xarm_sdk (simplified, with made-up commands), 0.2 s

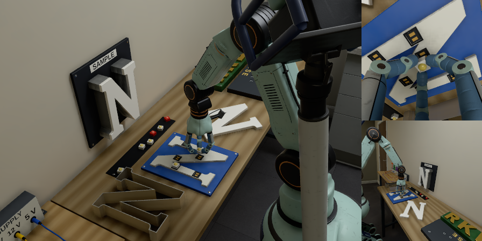R 329 -152 910, 1 1 -100, -39 92 0, 18, tips 0 -15 147, 13 8 146, -17 11 146. Base. Camera -49 793 1798, 34 -72 -60, -92 -39 -5
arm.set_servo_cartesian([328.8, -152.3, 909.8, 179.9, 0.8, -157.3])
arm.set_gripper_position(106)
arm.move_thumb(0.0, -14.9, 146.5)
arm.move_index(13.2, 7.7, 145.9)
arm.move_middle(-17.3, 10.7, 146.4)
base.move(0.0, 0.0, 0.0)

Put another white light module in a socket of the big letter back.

arm.set_servo_cartesian([327.8, -150.8, 901.1, 180.4, 1.7, -157.8])
arm.set_gripper_position(14)
arm.move_thumb(0.0, -5.5, 142.2)
arm.move_index(4.0, 2.5, 141.6)
arm.move_middle(-5.5, 1.9, 140.3)
base.move(0.0, 0.1, 0.0)
